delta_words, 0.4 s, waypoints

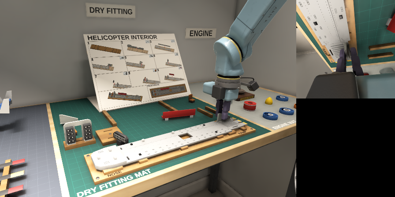R 230 246 574, 0 100 -1, -48 1 88, 12. Camera 287, 0 32 95, 100 -1 0

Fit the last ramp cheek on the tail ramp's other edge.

R left 32 up 39 tipaway 1
